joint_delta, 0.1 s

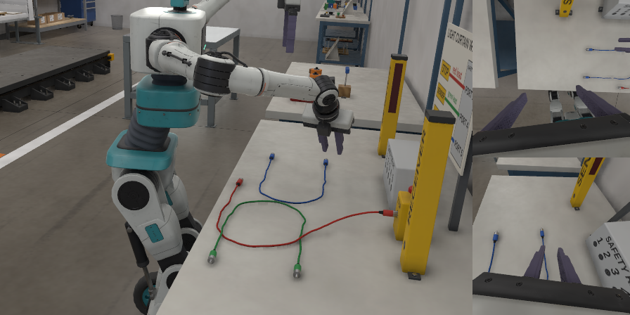R joints 91 65 -100 94 -61 50 -48, 539 -238 92, 27 58 -77, 90 -43 0, 32. L joints 132 28 -103 90 -53 98 -120, 423 122 327, 0 0 -100, 0 -100 0, 128. Torso joints 359. Base. Camera 239 -1685 573, 1 94 -34, 100 0 5

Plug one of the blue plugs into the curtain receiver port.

R473431502451544523393500 L499501500502500498501500 T501 B500500500
